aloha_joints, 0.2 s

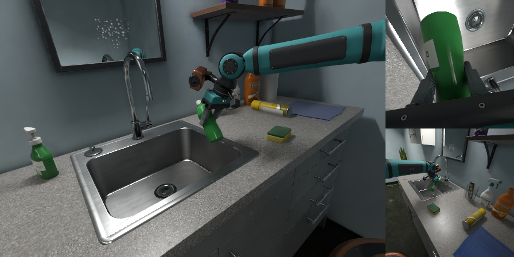R joints -26 2 96 2 56 23, 699 316 265, 38 22 -90, -8 98 20, 45. Camera 175 766 523, 75 -54 -38, -61 -79 -7
[-0.451, 0.027, 1.671, 0.034, 0.984, 0.396, 0.41]

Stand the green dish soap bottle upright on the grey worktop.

[-0.397, -0.092, 1.759, -0.029, 0.797, 0.330, 0.37]
